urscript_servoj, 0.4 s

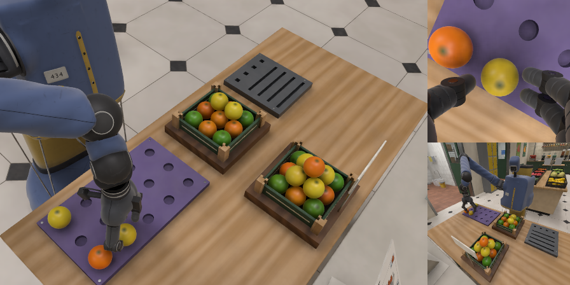R joints 138 31 -128 113 -66 32 38, 696 -180 57, 1 -1 -100, -61 80 -1, 58, tips 0 -41 177, 15 39 178, -15 40 178. Torso joints 390. Base. Camera 1122 -370 945, -43 47 -77, 67 74 8
servoj([2.4056, 0.5467, -2.2358, 1.9719, -1.1536, 0.5559, 0.6545])
rq_move(158)
set_thumb([0.000, -0.041, 0.177])
set_index([0.015, 0.039, 0.178])
set_middle([-0.015, 0.040, 0.178])
set_torso([0.390])
set_base([0.000, 0.000, 0.0000])

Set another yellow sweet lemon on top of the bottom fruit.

servoj([2.3693, 0.5553, -2.2363, 1.9900, -1.1381, 0.5103, 0.6714])
rq_move(157)
set_base([0.000, 0.000, 0.0002])
